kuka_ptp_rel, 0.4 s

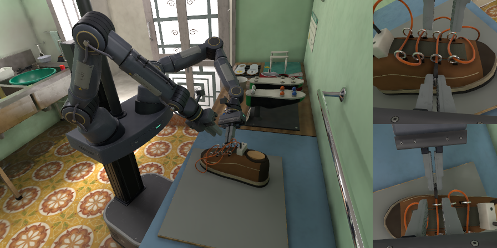R joints -29 43 -5 107 23 7 82, 492 68 156, 36 47 -81, 91 3 42, 20. L joints 51 65 50 99 -6 28 56, 522 116 94, 26 -82 -51, -90 -2 -43, 5. Torso joints 513. Base. Camera 877 -568 672, -54 65 -53, 80 58 -11

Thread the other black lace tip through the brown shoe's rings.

R: PTP_REL {A1 25.07, A2 4.18, A3 27.60, A4 -0.67, A5 -0.81, A6 1.08, A7 -12.26}
L: PTP_REL {A1 6.39, A2 -4.02, A3 4.19, A4 3.01, A5 3.02, A6 4.56, A7 -0.66}
L: GRIP(0.0)
